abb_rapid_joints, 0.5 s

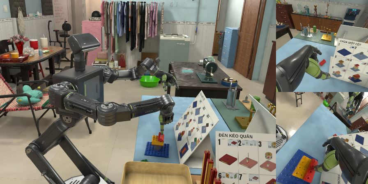R joints 85 13 -80 60 113 -76 -60, 535 23 109, 0 0 -100, -23 97 0, 54, tips 15 0 124, 14 94 125, 7 43 74, -10 40 66, -21 39 60. L joints 57 69 -32 126 51 -88 106, 499 311 249, 50 -41 -76, -64 -77 -1, 53, tips 15 0 125, 15 -94 125, 6 -43 74, -10 -40 66, -21 -39 59. Torso joints 345. Base. Camera 850 -1145 739, -35 88 -33, 92 38 3
T_ROB_R: MoveAbsJ [85.4,13.1,-79.9,59.6,113.0,-75.7,-60.3], vmax, fine, tool0;
T_ROB_R: g_MoveTo 54.2;
T_ROB_R: Set_thumb [14.8,-0.4,124.2];
T_ROB_R: Set_index [14.5,94.4,125.2];
T_ROB_R: Set_middle [6.6,43.3,74.3];
T_ROB_R: Set_ring [-9.8,40.2,66.1];
T_ROB_R: Set_little [-21.4,39.5,59.7];
T_ROB_L: MoveAbsJ [57.1,68.6,-32.1,126.2,51.4,-88.3,105.9], vmax, fine, tool0;
T_ROB_L: g_MoveTo 53.3;
T_ROB_L: Set_thumb [15.1,-0.3,124.8];
T_ROB_L: Set_index [15.1,-93.8,125.4];
T_ROB_L: Set_middle [6.1,-43.2,74.4];
T_ROB_L: Set_ring [-10.0,-40.4,66.0];
T_ROB_L: Set_little [-21.2,-39.4,59.3];
Set_torso [344.5];
Set_base [0.0,0.0,0.0];

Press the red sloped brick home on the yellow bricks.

T_ROB_R: MoveAbsJ [84.3,13.2,-80.1,59.8,112.4,-74.9,-60.7], vmax, fine, tool0;
T_ROB_R: g_MoveTo 54.5;
T_ROB_R: Set_thumb [14.7,-0.4,124.2];
T_ROB_R: Set_index [14.6,94.8,125.0];
T_ROB_R: Set_middle [6.6,43.3,73.7];
T_ROB_R: Set_ring [-9.8,40.3,65.6];
T_ROB_R: Set_little [-21.3,39.0,59.3];
T_ROB_L: MoveAbsJ [57.1,68.5,-32.2,126.1,51.3,-88.3,105.8], vmax, fine, tool0;
T_ROB_L: g_MoveTo 53.1;
T_ROB_L: Set_thumb [15.8,-0.7,125.2];
T_ROB_L: Set_index [15.1,-94.4,125.4];
T_ROB_L: Set_middle [6.1,-43.2,74.5];
T_ROB_L: Set_ring [-10.0,-39.8,66.4];
T_ROB_L: Set_little [-20.9,-39.5,59.3];
Set_base [0.2,0.0,0.0];
